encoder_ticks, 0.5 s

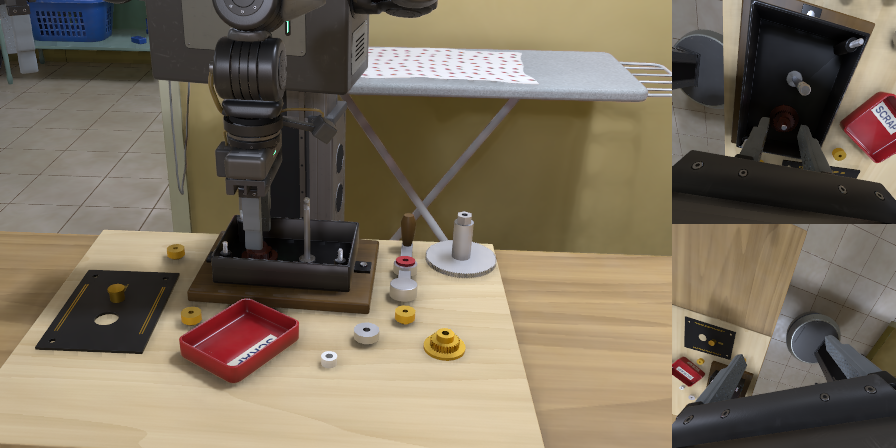R joints 144 23 -126 115 -59 40 -136, 457 -192 1138, 1 1 -100, -73 -68 -1, 110. L joints 113 18 -120 103 -63 17 -89, 520 155 951, 0 0 -100, 99 13 0, 41. Torso joints 710. Base. Camera 1326 458 1390, -87 -22 -45, -25 97 1
3690,2309,613,3351,1379,2500,498,110,3333,2252,681,3220,1328,2236,1031,41,710,0,0,2048

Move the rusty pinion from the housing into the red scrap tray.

3691,2309,613,3352,1379,2500,498,110,3304,2250,673,3218,1340,2207,1030,41,710,0,0,2048
